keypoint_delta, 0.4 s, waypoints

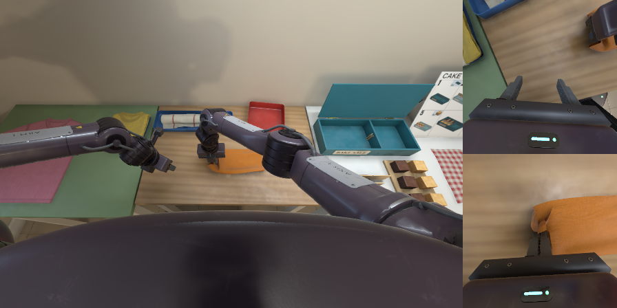R -77 743 357, 4 100 0, 100 -4 2, 3. L -262 634 292, 0 97 26, 90 11 -42, 72. Base. Head 0 62. Camera 756, 0 88 47, 100 0 0

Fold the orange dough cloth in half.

R501491500505501500496501500 L500500501 B500500500 E500500
